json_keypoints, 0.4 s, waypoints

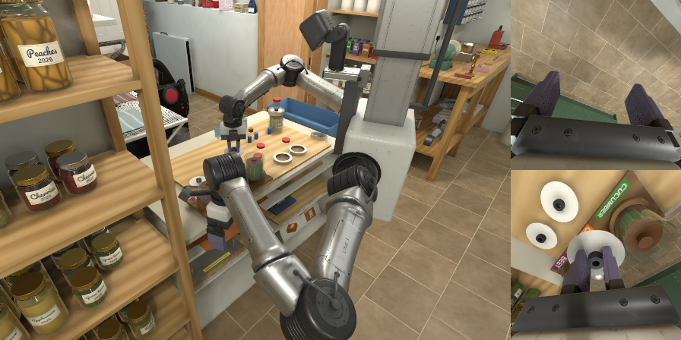R 511 -13 166, 0 0 -100, -88 -47 0, 21. L 299 448 223, 0 0 -100, 0 -100 0, 94. Base. Camera 33 917 756, 32 -77 -56, -92 -38 0
{"right": {"points": [510.7, -12.4, 286.1, 528.8, -3.2, 166.1, 492.8, -22.4, 166.1]}, "left": {"points": [299.4, 448.4, 343.1, 299.4, 391.5, 223.0, 299.3, 505.5, 223.1]}, "base": [0.0, 0.0, 0.000]}

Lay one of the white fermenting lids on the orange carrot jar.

{"right": {"points": [479.6, 61.1, 288.1, 492.8, 67.9, 168.1, 467.4, 54.3, 168.0]}, "left": {"points": [299.2, 449.1, 343.1, 299.3, 392.1, 223.1, 299.2, 506.1, 223.1]}, "base": [0.0, 0.1, 0.000]}
